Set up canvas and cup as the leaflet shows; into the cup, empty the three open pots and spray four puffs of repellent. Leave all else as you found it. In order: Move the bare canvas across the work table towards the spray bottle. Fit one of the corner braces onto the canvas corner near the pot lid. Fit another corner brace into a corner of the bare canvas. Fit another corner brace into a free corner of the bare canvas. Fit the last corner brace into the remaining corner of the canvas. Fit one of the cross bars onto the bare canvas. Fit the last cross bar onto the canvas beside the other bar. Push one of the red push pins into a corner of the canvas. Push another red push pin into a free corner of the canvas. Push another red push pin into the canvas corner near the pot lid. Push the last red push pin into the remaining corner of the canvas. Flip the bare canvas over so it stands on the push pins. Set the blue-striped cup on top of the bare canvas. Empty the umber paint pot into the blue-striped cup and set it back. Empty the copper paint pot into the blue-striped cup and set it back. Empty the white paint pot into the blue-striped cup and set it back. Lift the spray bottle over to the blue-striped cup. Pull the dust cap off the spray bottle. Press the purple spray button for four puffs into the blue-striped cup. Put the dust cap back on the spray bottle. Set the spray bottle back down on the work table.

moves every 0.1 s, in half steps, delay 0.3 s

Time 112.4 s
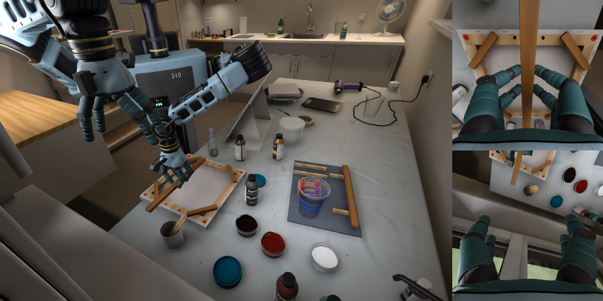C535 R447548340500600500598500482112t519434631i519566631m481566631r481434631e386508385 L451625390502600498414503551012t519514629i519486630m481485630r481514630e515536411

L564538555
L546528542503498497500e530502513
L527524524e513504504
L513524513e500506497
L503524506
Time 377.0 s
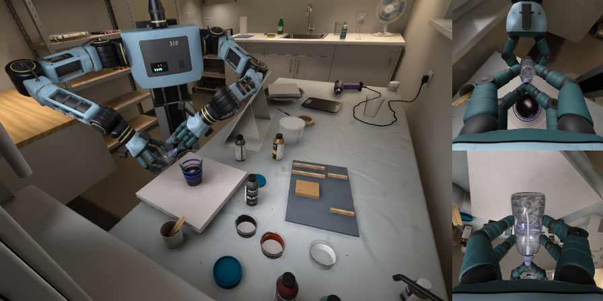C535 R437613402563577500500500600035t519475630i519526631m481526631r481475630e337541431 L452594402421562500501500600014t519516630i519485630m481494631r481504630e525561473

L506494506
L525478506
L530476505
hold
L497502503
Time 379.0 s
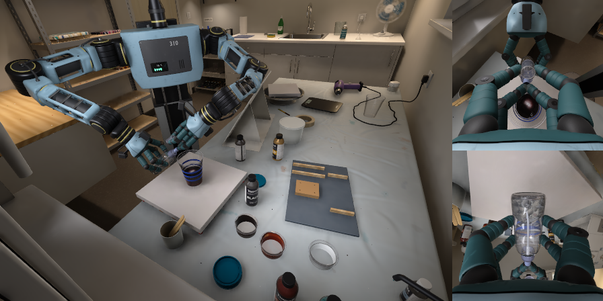C535 R437613402563577500500500600035t519475630i519526631m481526631r481475630e337541431 L452594402421562500501500600014t519516630i519485630m481494631r481504630e525561473

L506494506
L525478506
L530476505
L521482505
L511490503500500503500
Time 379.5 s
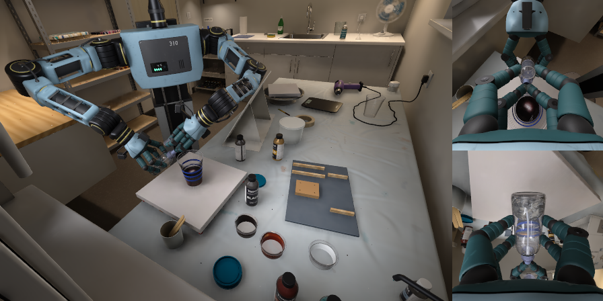C535 R436613402563577500500500600035t519475630i519526631m481526631r481475630e337542431 L451595402422563500500500600014t519516630i519485630m481494630r481504630e523561473

hold
hold
hold
R499492501500500492500 L499482501500500492500
R496484501500500483500 L493464498500500483500
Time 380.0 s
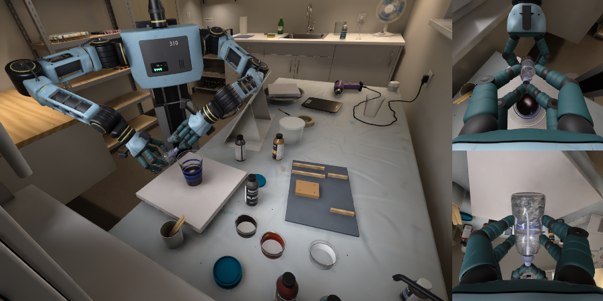C535 R437612401564577500500500600035t519475630i519526631m481526631r481475630e337541431 L454593402421562501501500600014t519516630i519485630m481494631r481504630e525561474

R493474504500500472500 L484444498499502470500e490440470
R490468504502500465500 L475434500498502463500e483428466
R490468504500502460500 L469434502498502458500e474420461
R491466503502502459500 L467440504498502458500
R493466501499502459500 L472448502498502458500
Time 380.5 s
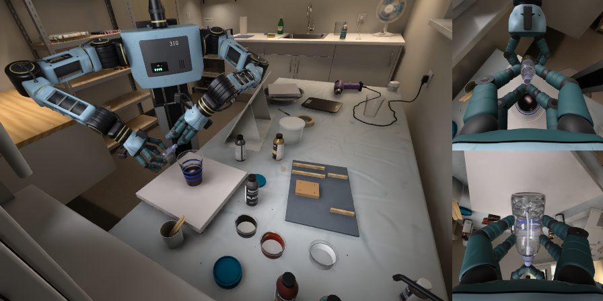C535 R437610402571570500500500600035t519475630i519526631m481526631r481475630e334543433 L453587401428569501501500600014t519516630i519485630m481494631r481504630e525556472

R494466503499500459500 L477454503498504458500
R496466501499500459500 L483458503499504456500
R497468503501500458500 L487460501499504456500
R499468501501502458500 L489460503498502458500
R499468501501502458500 L487460501498504458500
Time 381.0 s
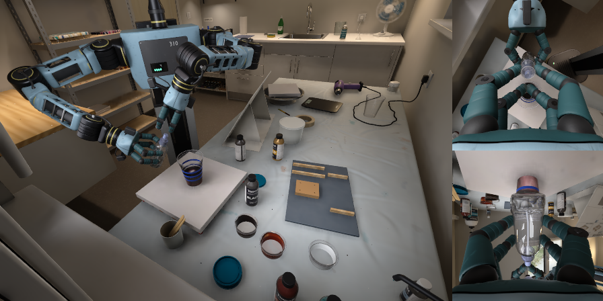C535 R436602402588547500501500600035t519475630i519526631m481526631r481475630e327548440 L448576401452588501503501600014t519516630i519485630m481494631r481504630e518541464

R500470503501502458500 L483458503498504458500
R500472503500500460500 L477460503498504458500
R500476503499500465500 L475470503498502463500
R500482503500500472500 L477482503499502470500
L486494503
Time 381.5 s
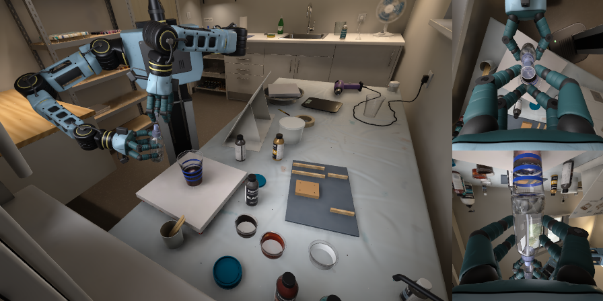C535 R435596402598519499501499600035t519475630i519526631m481526631r481475630e325555445 L445568401481598501506501600014t519516630i519485630m481494631r481504630e505529460

R503494503500500492500 L494498503500500492500
hold
hold
hold
R500498503
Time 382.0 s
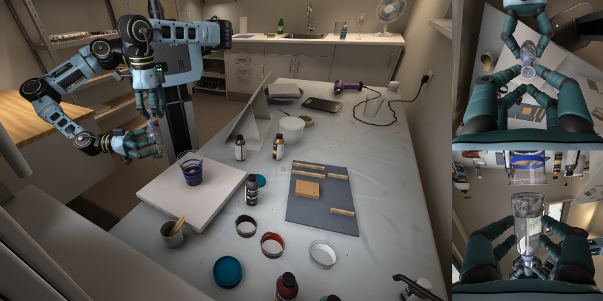C535 R435593402600504499501498600035t519475630i519526631m481526631r481475630e325560447 L442566401497600500507500600014t519516630i519485630m481494631r481504630e493523459

hold
L497500503
L496502504
L496508504
L499512504
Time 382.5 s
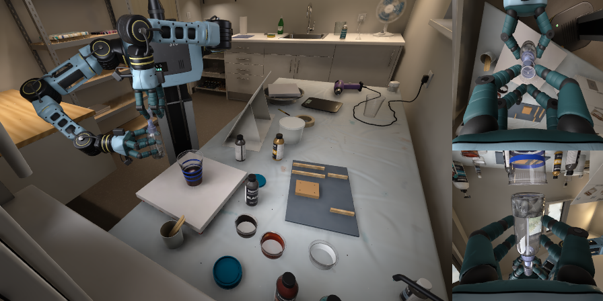C535 R435592402600504499501499600035t519475630i519526631m481526631r481475630e326560447 L441566401497600500507500600014t519516630i519485630m481494631r481504630e492523459

L500514503
L501514504
L501514504
L501514504
L500514503
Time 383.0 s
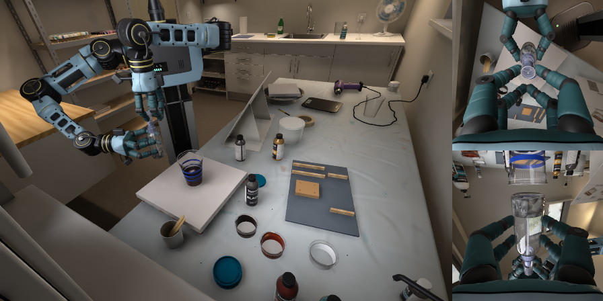C535 R435592402600504499501499600035t519475630i519526631m481526631r481475630e326560447 L441568401497600500507500600014t519516630i519485630m481494631r481504630e492524458

L500512503
hold
hold
hold
hold
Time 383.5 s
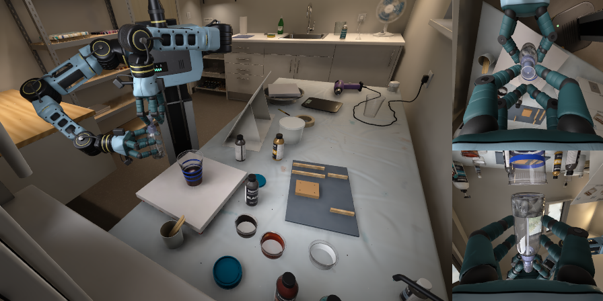C535 R435592402600504499501499600035t519475630i519526631m481526631r481475630e326560447 L440571401497600500507500600014t519516630i519485630m481494631r481504630e493526458

hold
L501502504
L501508504t500486494i500521490m500524486r500477486
L501516504e499502499
L500520503
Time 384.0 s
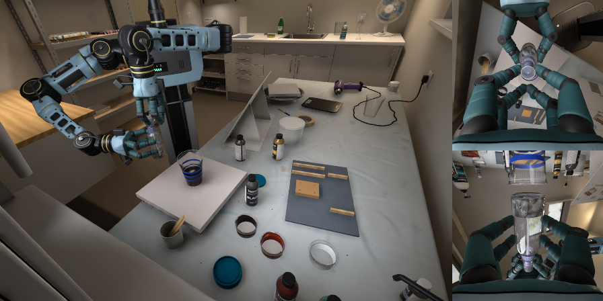C535 R435592402600504499501499600035t519475630i519526631m481526631r481475630e326560447 L440571401497600500507500600014t519516630i519485630m481494631r481504630e493526458

L499522504
L499520504
L500518506
L501514504
hold
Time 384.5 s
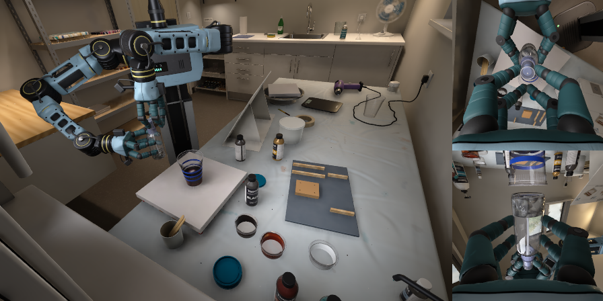C535 R435593402600504499501498600035t519475630i519526631m481526631r481475630e326560447 L440574401497600500507500600014t519515629i519485630m481494631r481504630e493527458

hold
L501502504
L501494504
L501490504
L501490504
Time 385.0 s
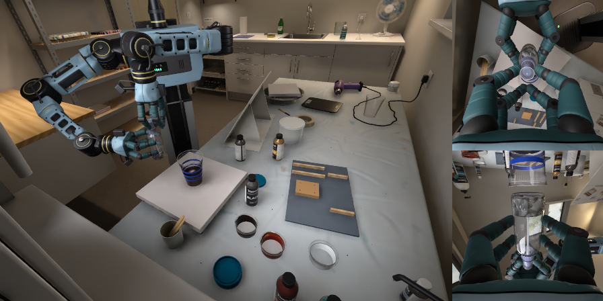C535 R435593402600504499501498600035t519475630i519526631m481526631r481475630e326561447 L440575401497600500507500600014t519515629i519485630m481494631r481504630e493527458

L501492504
Li500523489
hold
hold
Rt500512497i499480494m499481494r499519494 L501500504t500489496i500520491m500522488r500479488
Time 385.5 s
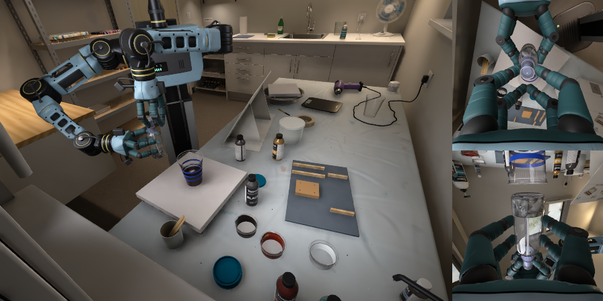C535 R435592402600503499501499600035t519475630i519526631m481526631r481475630e326560447 L440573401497600500507500600014t519515629i519484630m481494631r481504630e493526458

Rt501500500i500501500m500499500r500499500 L500502503t500490497i500518493m500520490r500481490
Rt500498500i500502500m500502500r500498500 Lt500491497i500517493m500519490r500482490
Rt500496500i500503500m500503500r500496500 Lt500491497i500516494m500518491r500483491
Rt499490500i500509500m500509500r500490500 Lt500492497i500515494m500517491r500484491
R497498503t499483501i500516500m500516500r500483500 Lr500484492
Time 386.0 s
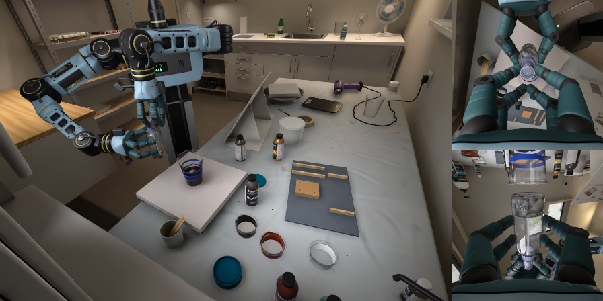C535 R435592402600504499501499600040t519473630i519529631m481529631r481472631e326560447 L440573401497600500507500600015t519516630i519485630m481494631r481504631e493526458

R472498502t500486501i500513500m500514500r500486500 Lt500492498m500517492
R443496502t500492500i500507500m500508500r500492500 Lm500516492r500485492
R422496503t500499500 Li500514495
R418496505 L501498504
R439496504
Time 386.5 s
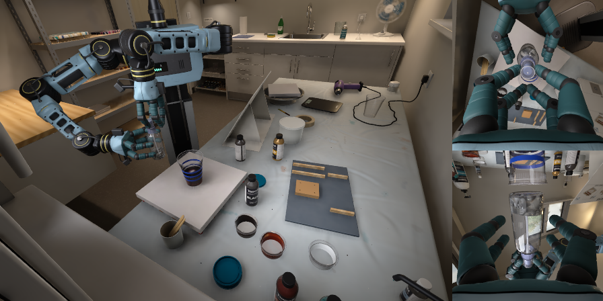C535 R433592402600504499501498600069t519457631i519542631m481542631r481458631e325560447 L440573401497600500507500600015t519516630i519485630m481493631r481504631e493527458

hold
hold
hold
hold
hold
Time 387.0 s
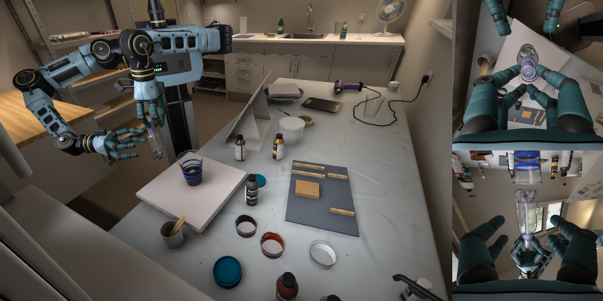C535 R420592402600504499501499600069t518457631i519543631m481543631r481457631e319553452 L440573401497600500507500600015t519516631i519485630m481493631r481504631e493527458

L503504523
L505512545500502500500
L509524575499504499500
L512532598e573510512
L513538613500504497500e576510518
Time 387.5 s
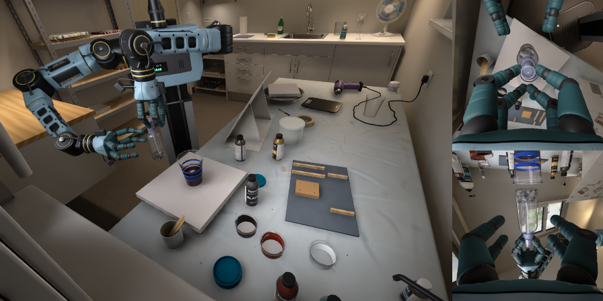C535 R420592402600504499501498600069t518457631i519543631m481543631r481457631e319553452 L440574403497600500507500600015t519516631i519485630m481493631r481504631e496527458

L514540620501504499500e573510521
L521540619501506499500
L531540615501506499500
L548542607501502499500
L564540600503498497500
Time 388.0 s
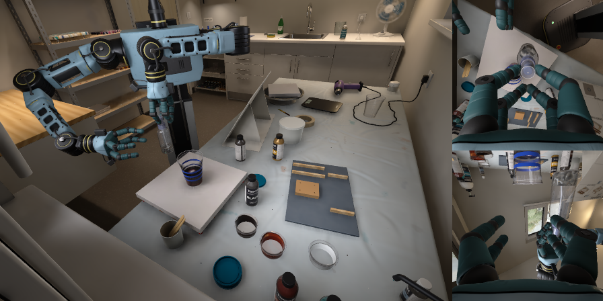C535 R420592402600504499501499600069t518457631i519543631m481543631r481457631e319553452 L443581422499600499510502599015t519516631i519485630m481493631r481504631e508528461

L581540589501494496500
L590538580501494496500
L594540573500494497500e585510568
L595542569501492496500
L593552563501492496500
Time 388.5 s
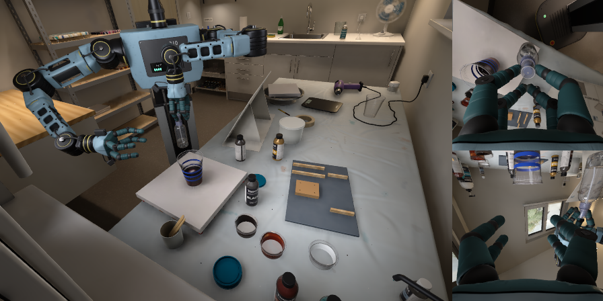C535 R420592402600504499501498600069t518457631i519543631m481543631r481457631e319553452 L454589442500600498510502599015t519516631i519485630m481493631r481504631e524532468

L587562555501490496500
L576570543500490497500
L560570530500490497500
L544558522
L531542515501496499500
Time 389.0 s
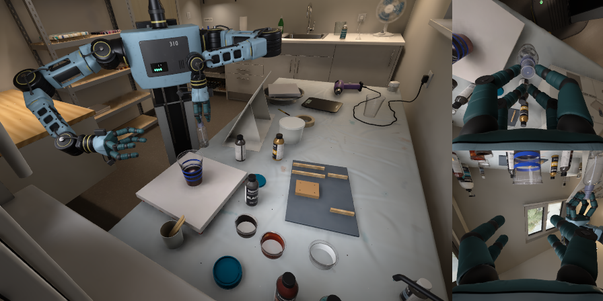C535 R420592402600504499501499600069t518457631i519543631m481543631r481457631e319553452 L473600455503600498505502600015t519516631i519485630m481493631r481504631e541535483

L517522509
L508510506
hold
hold
hold
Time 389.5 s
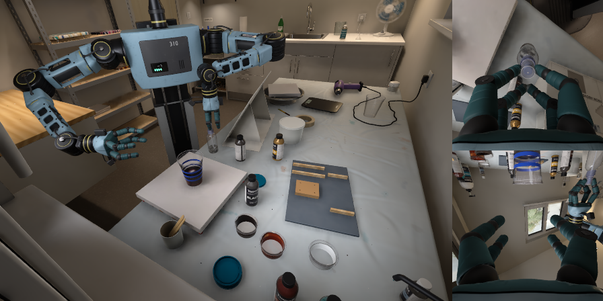C535 R420592402600504499501499600069t518457631i519543631m481543631r481457631e319553452 L481610458503600499501501600015t519516631i519485630m481493631r481504631e547540491

hold
hold
L500500500
hold
hold
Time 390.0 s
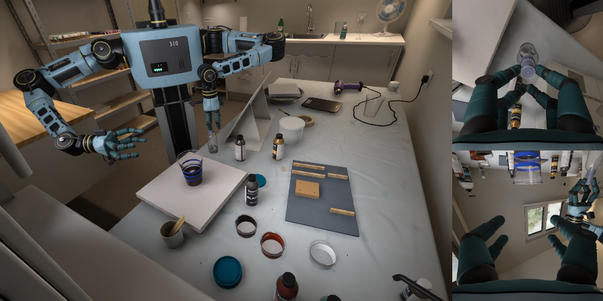C535 R420592402600504499501499600069t518457631i519543631m481543631r481457631e319553452 L481610459504600499501501600015t519516631i519485630m481493631r481504631e547541491

hold
hold
hold
L504514501
L507526502503500500500
